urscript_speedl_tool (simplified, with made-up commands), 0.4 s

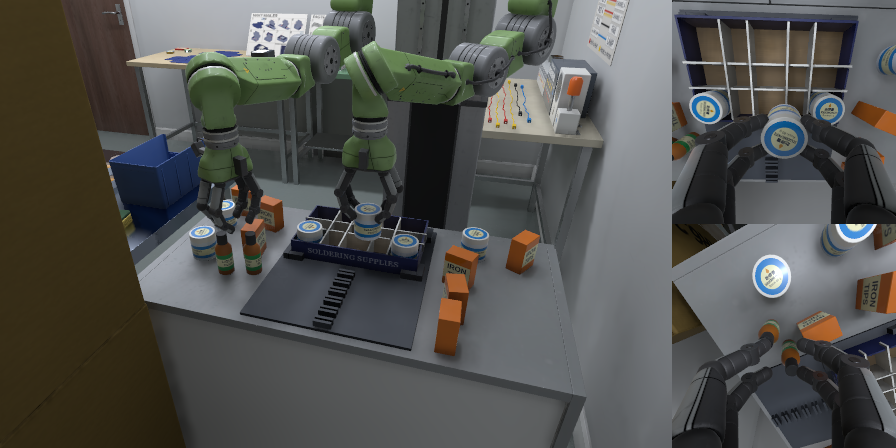R -197 414 746, 1 100 1, 64 -1 77, 28, tips 19 -22 146, 18 22 146, -18 22 146, -18 -22 146. L 58 400 751, 1 100 0, 96 -1 -30, 34, tips 19 25 146, 18 -25 146, -18 -24 146, -18 25 146. Base. Camera 522, 0 50 87, 100 1 0

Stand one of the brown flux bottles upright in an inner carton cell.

right: speedl(in_tool([0.027, -0.045, 0.006, -0.02, 0.00, -0.23]), a=5)
right: rq_move(208)
right: set_thumb([0.000, 0.000, 0.000])
right: set_index([0.000, 0.000, 0.003])
right: set_middle([0.000, -0.001, 0.003])
right: set_ring([0.000, -0.002, 0.003])
left: speedl(in_tool([0.024, -0.051, 0.038, 0.00, 0.00, 0.00]), a=5)
left: rq_move(216)
left: set_thumb([0.000, 0.000, 0.000])
left: set_index([0.000, 0.000, 0.000])
left: set_middle([0.000, 0.000, 0.000])
left: set_ring([0.000, 0.000, 0.000])
set_base([0.000, 0.000, 0.000])
